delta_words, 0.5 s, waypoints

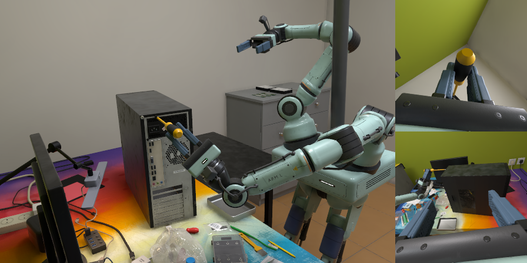R 209 73 1380, -74 26 -62, -64 -2 77, 94. L -69 244 804, -67 -71 21, 73 -61 31, 26. Camera 618, -1 29 96, 100 4 0

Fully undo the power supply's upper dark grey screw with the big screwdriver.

R right 0 L away 8 tipaway 5 tipright 10 close 26
